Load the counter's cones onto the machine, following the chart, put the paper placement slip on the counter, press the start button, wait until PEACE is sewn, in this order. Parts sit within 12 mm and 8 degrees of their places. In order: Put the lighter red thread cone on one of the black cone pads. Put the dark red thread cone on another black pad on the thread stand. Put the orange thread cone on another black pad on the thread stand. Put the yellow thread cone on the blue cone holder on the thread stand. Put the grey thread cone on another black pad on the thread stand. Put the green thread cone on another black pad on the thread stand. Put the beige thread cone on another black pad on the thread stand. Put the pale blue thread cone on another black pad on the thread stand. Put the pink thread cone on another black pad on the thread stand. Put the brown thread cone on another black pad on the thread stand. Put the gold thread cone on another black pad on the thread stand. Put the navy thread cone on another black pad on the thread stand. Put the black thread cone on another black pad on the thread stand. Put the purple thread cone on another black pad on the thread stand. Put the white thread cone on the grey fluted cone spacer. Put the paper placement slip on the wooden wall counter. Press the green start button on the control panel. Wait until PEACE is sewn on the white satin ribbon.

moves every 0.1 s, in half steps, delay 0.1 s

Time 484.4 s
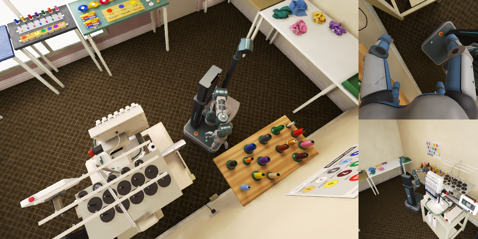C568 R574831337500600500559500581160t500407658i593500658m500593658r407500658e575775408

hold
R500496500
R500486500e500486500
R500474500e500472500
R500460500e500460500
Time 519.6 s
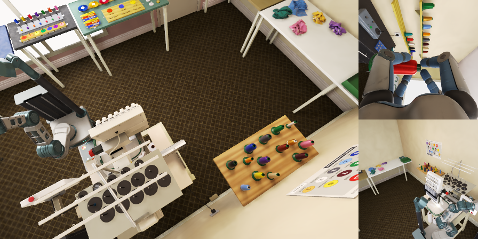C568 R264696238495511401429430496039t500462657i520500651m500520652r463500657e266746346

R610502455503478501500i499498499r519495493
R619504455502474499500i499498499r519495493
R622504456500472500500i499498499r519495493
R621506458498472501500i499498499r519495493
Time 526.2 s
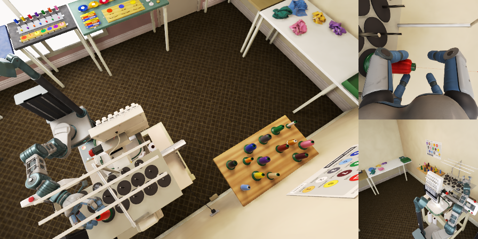C568 R404727216588513455476430433070t500455657i544500657m500544657r455500658e297744291

R465470515498504497500
R437488522500508500500
R409490531502510503500t500501500i499500500m500499500r502500500
R384484534504510507500t500505500i495500500m500495500r506500500
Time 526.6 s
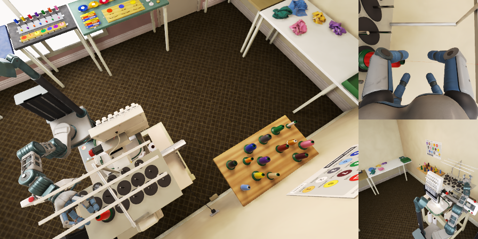C568 R398719219588509453472429435070t500455657i544500657m500544657r455500658e291741295

R371480532505512509500
R371480532507512508500t500505500i495500500m500495500r505500500
R371482532507512508500t500501500i498500500m500498500r503500499
R369484533506514506500t500505499i492500498m500492498r509500498
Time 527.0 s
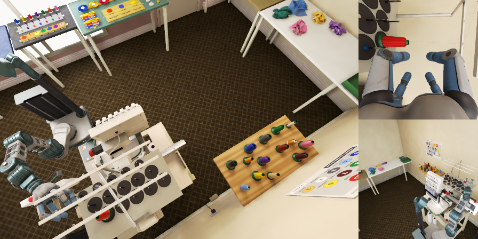C568 R370715226582514445469430436061t500460657i540500657m500540657r461500658e273737309

R369486536504516507500t500503499i496500499m500496499r505500499
R371486539503518505500t500507498i490500497m500490497r511500497
R371488539505518504500t500499501i503500501m500503501r496500501
R371490539504520502500e439516563
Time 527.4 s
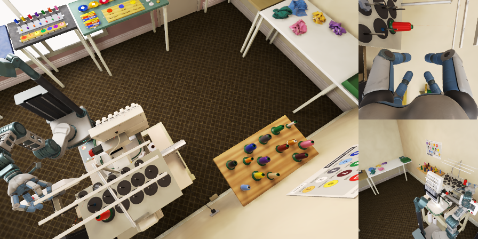C568 R343712233575518437464430438051t500464656i534500656m500534656r467500656e258738324

R371492541504522502500e443518565
R383492541503520501500e455518563
R397494538501518502500e467516556
R419498528501516502500e476514543
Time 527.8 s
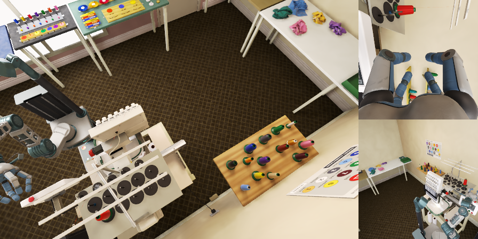C568 R316711242565520427456431442056t500462658i537500657m500537657r463500657e247742338

R442498519501512502500e483510531
R469500511501508502500e491504517
R488500502e497502506
hold
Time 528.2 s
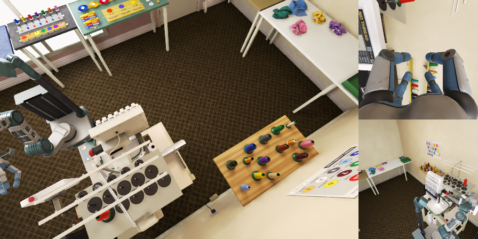C568 R302710246558521421451431446056t500462658i538500657m500538657r462500657e243744345

R500500500
hold
hold
B499500504
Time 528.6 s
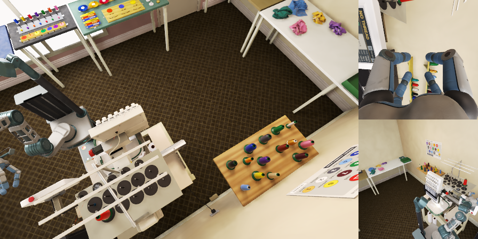C568 R302710247557521421451431446056t500462658i538500657m500538657r462500657e243744345

B497500511
B496500519
B494500526
R502500499 B492500532
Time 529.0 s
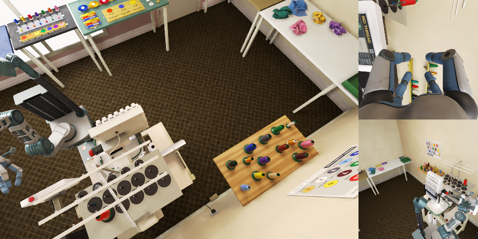C568 R305710249560521423453431445056t500462658i538500657m500538657r462500657e243744346

B491500539
B490500545
R502500499 B488499551
B486499556
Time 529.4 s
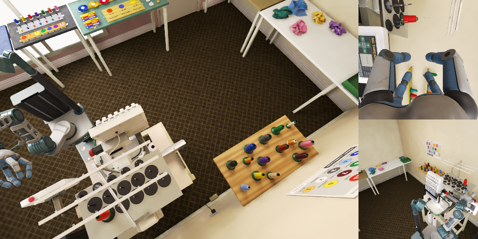C568 R315710257567521429459431441056t500462658i538500657m500538657r462500657e243744347

B485499561
B485499565
R500500500 B484499569
B483499573
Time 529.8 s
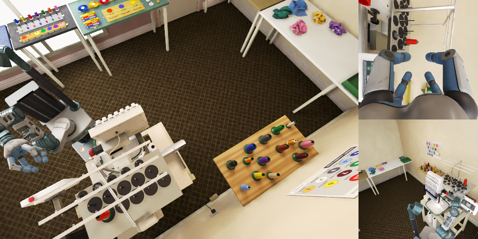C568 R332710276580521444472431434056t500462658i538500657m500538657r462500657e244744349

B482499576
B481498579
B480498581
R500500502 B480498581
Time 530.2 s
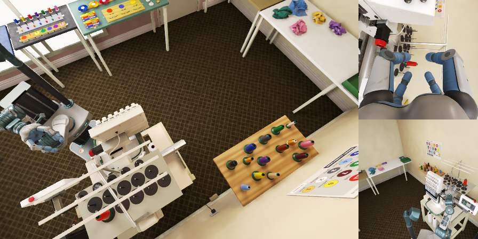C568 R347710302591521464488431429056t500462658i538500657m500538657r462500657e243744353

B481498581
B481498582
R500500498500498500500 B481498581
R500500500 B481498579
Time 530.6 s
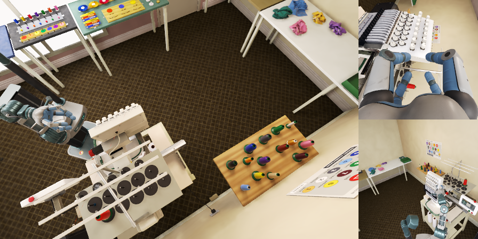C568 R354710329597521485504431428056t500462658i538500657m500538657r462500657e242744356

B481498577
B482498575
B483498573
B484498569
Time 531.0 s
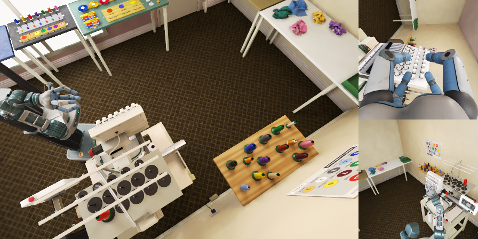C568 R355710364597521513524431432056t500462658i538500657m500538657r462500657e240744358

B484499564
B485499559
R498500499 B487499556
R500500497 B489499551
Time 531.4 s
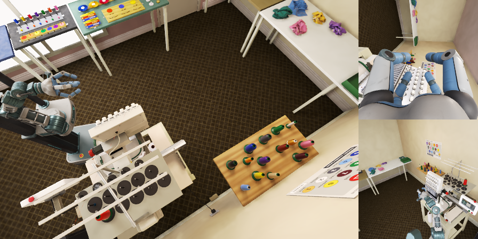C568 R350710388592521532537431438056t500462658i538500657m500538657r462500657e238744360

B490499545
B491499538
B493499532
B495499525
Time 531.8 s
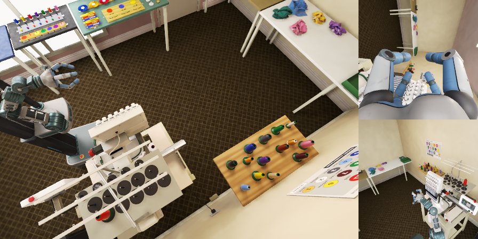C568 R343710405587521545546431444056t500462658i538500657m500538657r462500657e236744361

B496499519
R502500499500502500500 B497499511
hold
B504499501
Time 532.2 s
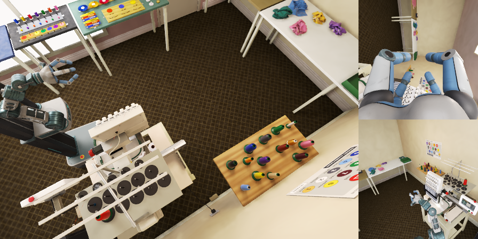C568 R340710411584521550549431447056t500462658i538500657m500538657r462500657e236744361

B510499502
B515499504
B521499506
B527500508
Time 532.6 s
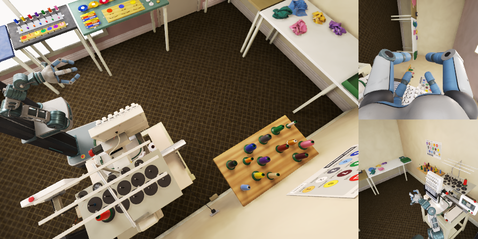C568 R343710412585521549548431446056t500462658i538500657m500538657r462500657e239744363

B532500510
B537500511
B542500511
B547501512
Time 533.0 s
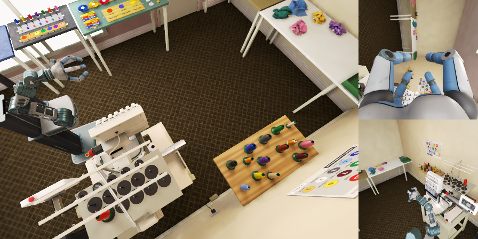C568 R356710418585521549548431446056t500462658i538500657m500538657r462500657e252744369

B552501512
B556501511
B559502510
B562502510
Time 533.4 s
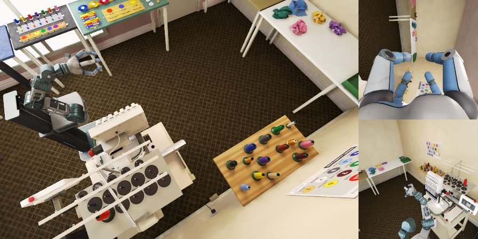C568 R373710427584521550549431447056t500462658i538500657m500538657r462500657e272744378

R500500500 B565502508
B568502507
B570502507
B572502505
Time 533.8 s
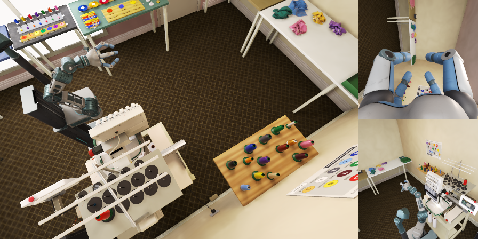C568 R401710445583521552550431448056t500462658i538500657m500538657r462500657e299744391

B572502504
B572501504
B572501503
B572501504
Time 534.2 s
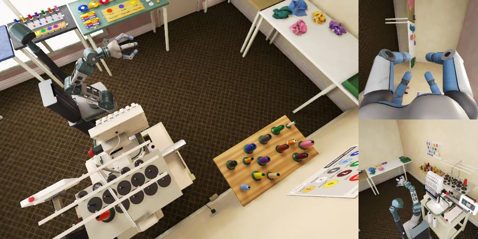C568 R425710460581521554551431449056t500462658i538500657m500538657r462500657e327744406

B571501505
B570501504
B568501504
B565501504
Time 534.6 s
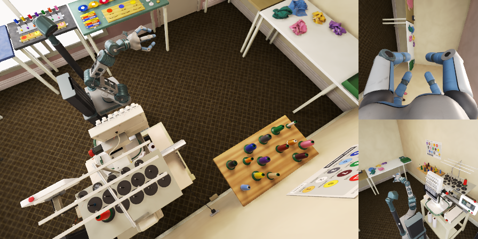C568 R456710479580521556552431450056t500462658i538500657m500538657r462500657e356744422

B562501503
B559501503
B555501503
B551501503
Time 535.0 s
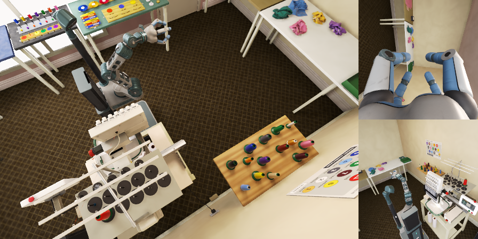C568 R479710494580521557553431451056t500462658i538500657m500538657r462500657e380744435

B546500502
B541500501
B536500502
B531500503
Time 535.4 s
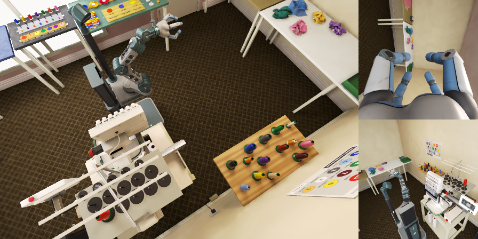C568 R497710506579521557554431452056t500462658i538500657m500538657r462500657e398744446

B526500502
B520500501
B514500501
B509500501
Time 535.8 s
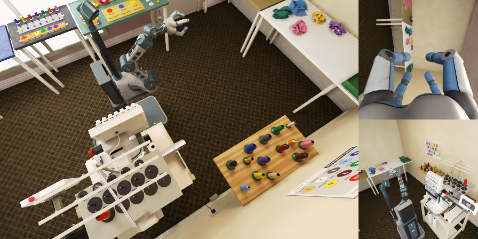C568 R507710512579521558554431452056t500462658i538500657m500538657r462500657e409744452

hold
hold
hold
hold
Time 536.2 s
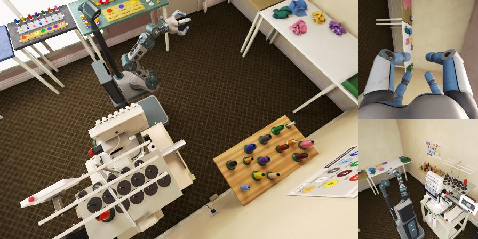C568 R509710513579521558554431452056t500462658i538500657m500538657r462500657e411744453

hold
hold
B500500500
B502500498
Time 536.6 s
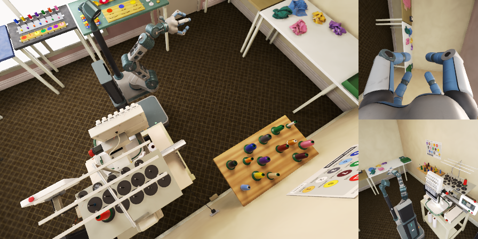C568 R509710514579521558554431452056t500462658i538500657m500538657r462500657e411744453

B505500492
B510500485
B515500478
B520499471
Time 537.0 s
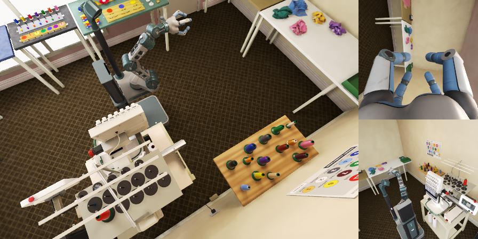C568 R510710513579521557553431451056t500462658i538500657m500538657r462500657e412744454

R502500499 B524499464
B529499459
B533499455
B537498448
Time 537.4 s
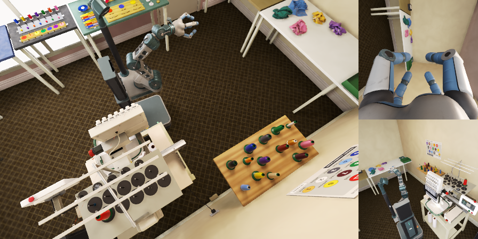C568 R524710504585521548548431446056t500462658i538500657m500538657r462500657e420744456

B540498442
R502500499 B544497438
B547497435
B550496431
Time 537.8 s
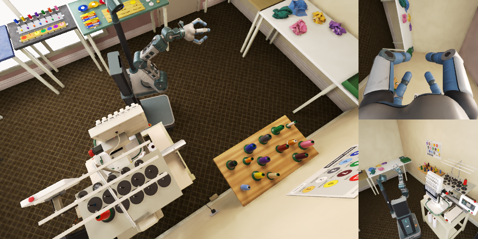C568 R544710489592521533538431438056t500462658i538500657m500538657r462500657e433744459

R501500498 B553496428
B556496425
R501502498 B557495424
B558495420
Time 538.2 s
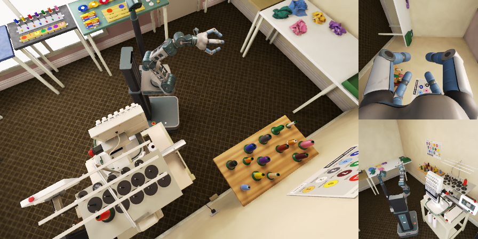C568 R565710464597521512523431432056t500462658i538500657m500538657r462500657e450744459

B560495420
B561495420
R503500499 B561495419
B560495419
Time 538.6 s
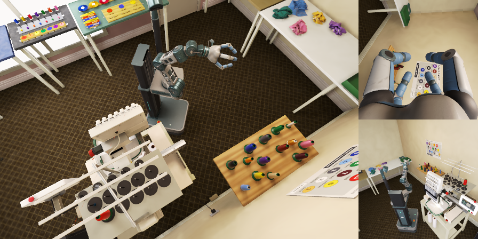C568 R582710430597521487505431428056t500462658i538500657m500538657r462500657e470744455

B560495419
B560495419
B559495421
B557495424
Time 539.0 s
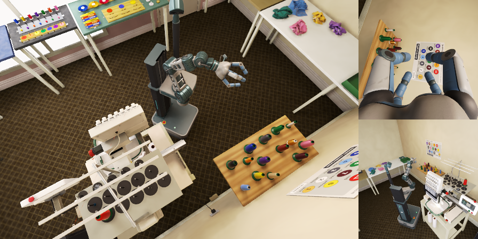C568 R591710393591521463487431429056t500462658i538500657m500538657r462500657e488744445

B555495427
B553495430
B551496433
B548496438
